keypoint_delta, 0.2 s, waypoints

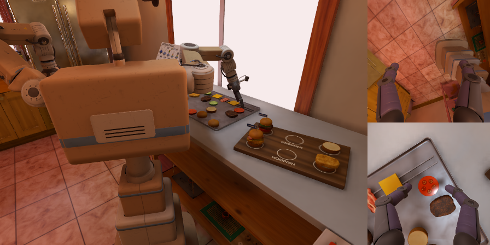R 305 510 1127, 34 94 2, 6 0 -100, 71, tips 0 -44 146, 0 43 147. L -633 363 968, 0 100 0, 99 0 13, 126, tips 0 75 146, 0 -74 147. Base. Camera 572, -3 49 87, 100 5 0

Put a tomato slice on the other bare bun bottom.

R499517500t500500500i500500500 L500500500500500500500500500 B500500500
